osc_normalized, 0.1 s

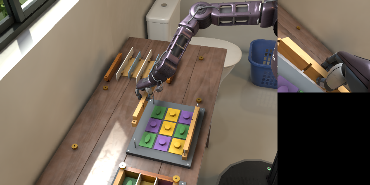R 612 -58 134, 0 0 -100, 96 -29 0, 13, tips 13 26 104, 20 51 105, 6 51 105, -8 35 47, -18 35 42. Base. Camera 516 941 1076, 9 -74 -67, -100 -5 -7

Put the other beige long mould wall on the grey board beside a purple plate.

[0.006, 0.056, -0.032, 0.000, 0.000, 0.000, 1.00, 0.000, 0.000, 0.000, 0.000, 0.000, 0.000, 0.000, 0.000, 0.000, 0.000, 0.000, 0.000, 0.000, 0.000, 0.000, 0.000, 0.000, 0.000]
